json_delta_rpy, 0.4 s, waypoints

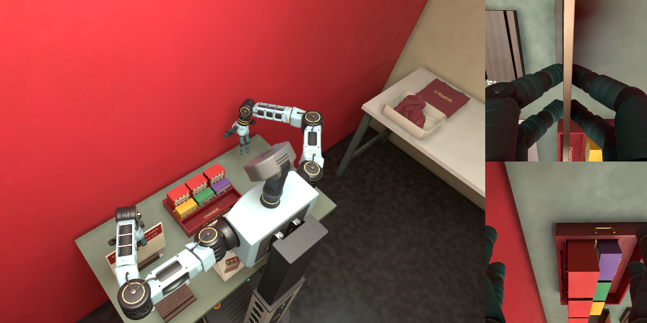R 521 -268 206, 0 22 -98, -100 0 0, 112, tips 19 -66 131, 19 66 131, -19 66 131, -19 -67 131. L 346 391 212, 1 0 -100, 100 1 1, 0, tips 18 6 130, 19 -7 130, -19 -7 131, -19 6 131. Base. Camera -325 562 1548, 43 -45 -78, -64 -76 9

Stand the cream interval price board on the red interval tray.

{"right": {"position": {"x": 0.1, "y": -0.1, "z": -0.1}, "thumb": {"thumb_x": 0.0, "thumb_y": 0.1, "thumb_z": 0.0}, "index": {"index_x": 0.0, "index_y": -0.1, "index_z": -0.4}, "middle": {"middle_x": 0.0, "middle_y": 0.3, "middle_z": 0.4}, "ring": {"ring_x": 0.0, "ring_y": 0.1, "ring_z": 0.1}}, "left": {"position": {"x": 31.7, "y": -19.5, "z": 98.9}, "rotation": {"roll": 0.0, "pitch": 0.1, "yaw": -0.1}, "thumb": {"thumb_x": 0.0, "thumb_y": -27.0, "thumb_z": -18.9}, "index": {"index_x": 0.0, "index_y": 39.4, "index_z": -35.6}, "middle": {"middle_x": 0.0, "middle_y": 40.4, "middle_z": -35.6}, "ring": {"ring_x": 0.0, "ring_y": -39.8, "ring_z": -35.9}}, "base": {"forward": -0.2, "left": -0.2, "turn_left": 0.0}}
